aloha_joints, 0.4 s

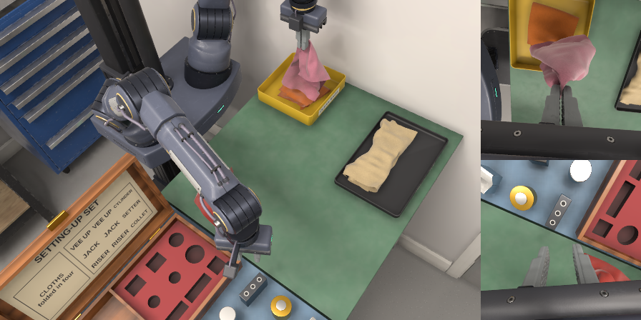R joints -8 48 -32 50 4 82 46, 609 -322 182, 0 0 -100, -87 -50 0, 30. L joints -39 5 -28 99 -18 80 107, 386 219 272, 1 0 -100, 100 4 1, 3. Torso joints 525. Camera 889 -548 1091, -41 38 -83, 78 62 -10
[-0.681, 0.096, -0.484, 1.736, -0.307, 1.394, 1.872, 0.02, -0.144, 0.833, -0.564, 0.881, 0.065, 1.423, 0.799, 0.27, 0.525]

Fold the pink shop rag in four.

[-0.688, 0.097, -0.477, 1.715, -0.308, 1.410, 1.871, 0.03, -0.144, 0.833, -0.564, 0.881, 0.065, 1.423, 0.799, 0.27, 0.525]
